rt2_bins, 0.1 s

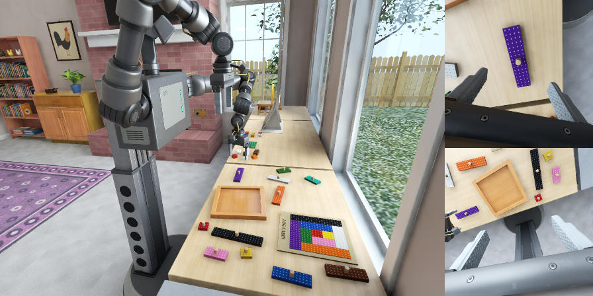R 376 -88 1207, 0 0 -100, -11 -99 0, 101. L 357 282 849, 0 0 -100, -91 41 0, 97. Base. Camera 580 -910 1382, -24 90 -37, 97 24 -4

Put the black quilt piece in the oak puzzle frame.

0 128 128 128 128 128 90 96 128 128 123 128 128 128 106 128 128 128
